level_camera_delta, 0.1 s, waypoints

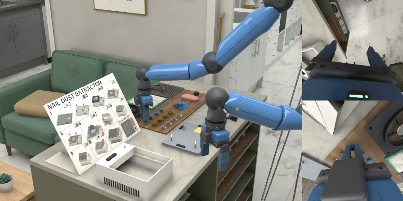R -43 823 1662, 0 100 0, -39 0 92, 16. L 199 711 1108, 0 100 0, 45 0 -89, 94. Base. Camera 864, -1 40 91, 100 2 0

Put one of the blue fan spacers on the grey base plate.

R536475482499500500491 L501500501 B500500500
